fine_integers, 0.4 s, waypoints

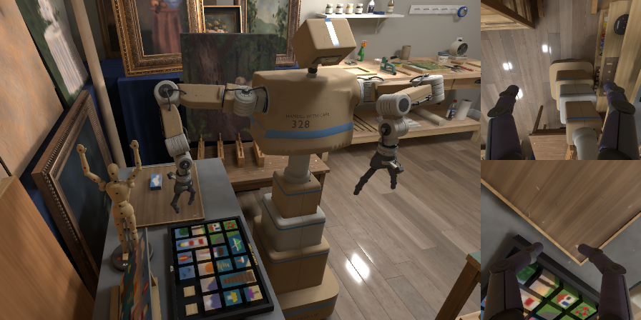R 80 -552 817, -6 -6 -100, -62 79 -1, 53, tips 0 -35 146, 0 34 147. L 395 105 1023, 0 0 -100, 0 -100 0, 126, tips 0 75 146, 0 -74 147. Base. Camera 1130 -589 1648, -83 22 -50, 25 97 2
8005,-55156,81707,9973,-28968,498,5279,0,-3513,14588,0,3425,14695,39505,10462,102284,-31405,-2,41,12610,0,7457,14601,0,-7409,14653,0,0,0

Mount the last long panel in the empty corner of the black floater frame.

-6118,-60575,81741,5020,-30594,147,5286,0,-3455,14589,0,3450,14674,39519,10449,102315,-31401,2,30,12610,0,7458,14600,0,-7410,14652,3,0,-2
